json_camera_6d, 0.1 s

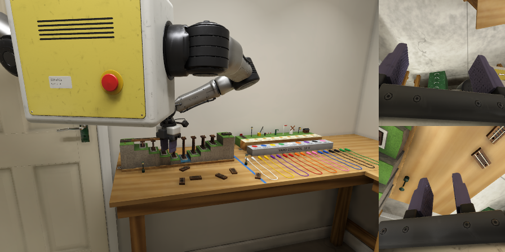R -90 97 973, 0 97 23, 83 13 -54, 32. L -555 -365 844, 0 97 24, 99 4 -16, 94. Base. Camera 444, 0 -97 -24
{"right": {"position": [-0.090, 0.097, 0.973], "rotation": [0.559, -0.193, 0.806, 0.829, 0.134, -0.543], "gripper": 0.032}, "left": {"position": [-0.555, -0.365, 0.844], "rotation": [0.163, -0.233, 0.959, 0.987, 0.035, -0.159], "gripper": 0.094}, "base": [0.000, 0.000, 0.000]}

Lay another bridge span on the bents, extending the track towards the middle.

{"right": {"position": [-0.062, 0.131, 0.946], "rotation": [0.273, -0.227, 0.935, 0.962, 0.061, -0.266], "gripper": 0.032}, "left": {"position": [-0.555, -0.365, 0.844], "rotation": [0.162, -0.233, 0.959, 0.987, 0.036, -0.158], "gripper": 0.094}, "base": [0.000, 0.000, 0.000]}
